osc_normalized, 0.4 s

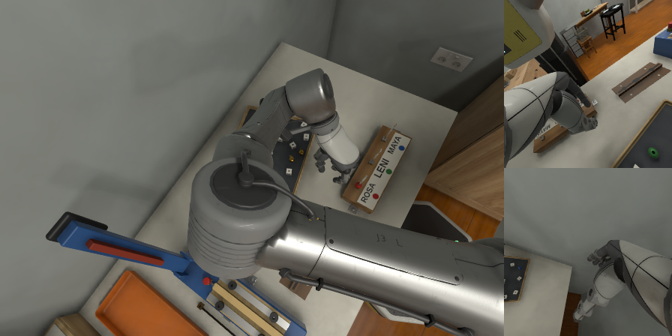R 624 -40 461, 0 0 -100, 100 0 0, 104, tips 9 -10 133, 25 112 135, 7 113 135, -11 113 131. L 423 220 134, -2 13 -99, 99 16 0, 14, tips 15 -29 135, 16 -72 135, 7 -47 80, -11 -44 71. Camera 331 442 778, 34 -12 -93, -63 -77 -13

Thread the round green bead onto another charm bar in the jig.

[0.000, 0.000, 0.000, 0.000, 0.000, 0.000, -1.00, 0.000, 0.000, 0.000, 0.000, 0.000, 0.000, 0.000, 0.000, 0.000, 0.000, 0.000, 0.000, 0.297, 0.331, -0.249, 0.004, -0.002, -0.103, 0.71, 0.000, 0.000, 0.000, 0.000, 0.000, 0.000, 0.000, 0.000, 0.000, 0.000, 0.000, 0.000]
